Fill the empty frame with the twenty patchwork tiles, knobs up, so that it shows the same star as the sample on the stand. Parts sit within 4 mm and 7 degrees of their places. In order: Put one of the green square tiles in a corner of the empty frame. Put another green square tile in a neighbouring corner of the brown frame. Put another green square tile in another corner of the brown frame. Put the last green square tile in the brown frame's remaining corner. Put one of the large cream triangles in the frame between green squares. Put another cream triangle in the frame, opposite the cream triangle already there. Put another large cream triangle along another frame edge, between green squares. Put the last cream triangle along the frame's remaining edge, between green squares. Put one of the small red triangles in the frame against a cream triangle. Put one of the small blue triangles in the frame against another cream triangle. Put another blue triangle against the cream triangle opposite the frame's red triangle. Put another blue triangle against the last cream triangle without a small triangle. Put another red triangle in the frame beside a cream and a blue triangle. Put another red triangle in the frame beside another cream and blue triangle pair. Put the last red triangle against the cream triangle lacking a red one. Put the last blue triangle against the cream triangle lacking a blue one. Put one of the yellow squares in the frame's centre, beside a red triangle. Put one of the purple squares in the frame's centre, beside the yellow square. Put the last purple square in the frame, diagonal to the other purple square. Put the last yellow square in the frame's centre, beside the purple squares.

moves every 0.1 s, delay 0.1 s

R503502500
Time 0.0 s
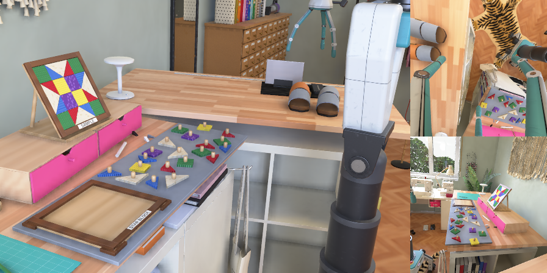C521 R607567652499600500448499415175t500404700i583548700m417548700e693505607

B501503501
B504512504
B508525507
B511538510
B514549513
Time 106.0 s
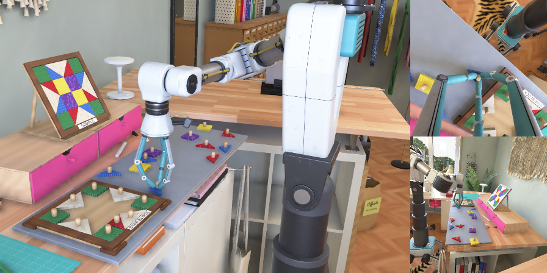C521 R477638515500600500476500403007t500489698i508505699m492505699e540565576

R496472496500499500500
R487472492500496500500
R476478487500492500500
R464487481500488500500
R454494477500485500500t500512496i484491493m516490493
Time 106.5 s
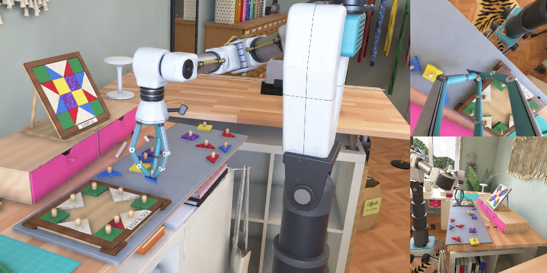C521 R473629513500600500480500402007t500489698i508505699m492505699e536561576

R450499474500484500500
R448500474500483500500e466491479
R450503475501484500500
R454506478500485500500
R466512483500489501500t500511496m515490493
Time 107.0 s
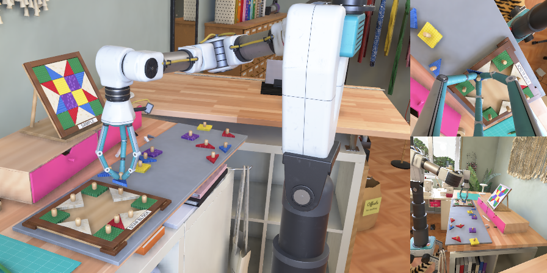C521 R453628504501600500502500400007t500489698i508505699m492505699e519559565

R478516488500492501500
R489516493
R496513496
hold
R500505498
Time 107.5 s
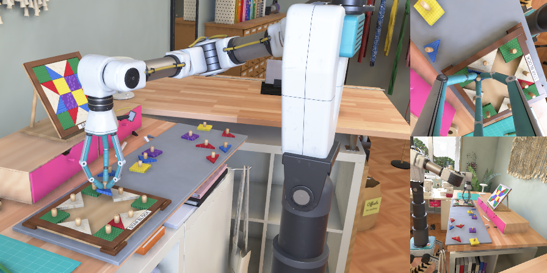C521 R445633500501600500511500401007t500489698i508505699m492505699e513560558

hold
hold
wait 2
R502503498500501500500
R502506498
R502508498
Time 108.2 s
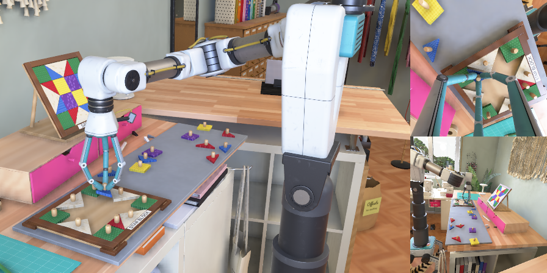C521 R445634500500600500511500401007t500489698i508505699m492505699e513561558

R501509498
R501509499
R501508501
R501506502
R501505503
